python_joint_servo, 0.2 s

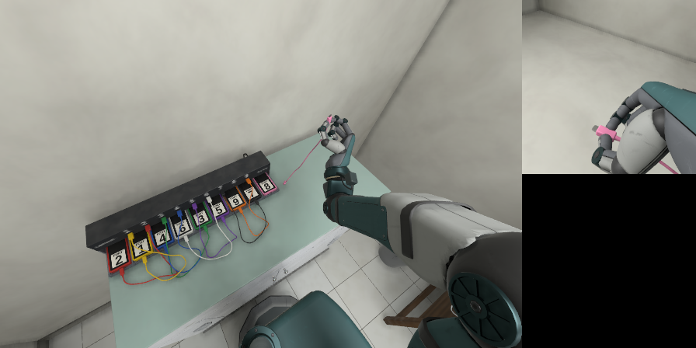R joints -59 22 128 -81 107, 336 512 442, -14 88 45, 99 16 0, 1, tips 19 35 106, 18 58 108, 6 45 62. Torso joints 863. Base. Head 60 55. Camera -24 236 784, 29 50 -82, 87 -50 0
arm.servo_j([-1.028, 0.388, 2.234, -1.419, 1.865])
arm.gripper.move(0.001)
arm.move_thumb(0.019, 0.035, 0.106)
arm.move_index(0.018, 0.058, 0.108)
arm.move_middle(0.006, 0.045, 0.062)
torso.move(0.863)
base.move(0.000, 0.000, 0.000)
head.move(1.046, 0.959)

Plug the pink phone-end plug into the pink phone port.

arm.servo_j([-1.027, 0.352, 2.221, -1.395, 1.885])
arm.gripper.move(0.000)
arm.move_thumb(0.020, 0.045, 0.101)
arm.move_index(0.020, 0.049, 0.103)
